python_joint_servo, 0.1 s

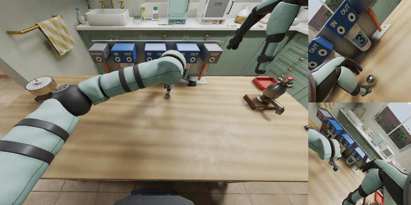R joints 128 82 -57 121 -125 125 -154, 441 -185 1126, 0 0 -100, 100 0 0, 81, tips 13 -10 103, 18 89 104, 3 90 105. L joints 98 24 -59 88 84 -116 111, 588 -64 888, 0 0 -100, -100 6 0, 43, tips 13 -11 105, 18 -67 106, 3 -67 106. Torso joints 125. Camera 234 -2 1223, 64 0 -77, 0 -100 0
right.servo_j([2.240, 1.431, -1.002, 2.110, -2.182, 2.178, -2.683])
right.gripper.move(0.081)
right.move_thumb(0.013, -0.010, 0.103)
right.move_index(0.018, 0.089, 0.104)
right.move_middle(0.003, 0.090, 0.105)
left.servo_j([1.703, 0.417, -1.022, 1.541, 1.462, -2.017, 1.945])
left.gripper.move(0.043)
left.move_thumb(0.013, -0.011, 0.105)
left.move_index(0.018, -0.067, 0.106)
left.move_middle(0.003, -0.067, 0.106)
torso.move(0.125)

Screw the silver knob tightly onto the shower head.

left.servo_j([1.696, 0.404, -1.021, 1.530, 1.438, -1.989, 1.918])
left.gripper.move(0.044)
left.move_middle(0.003, -0.066, 0.105)
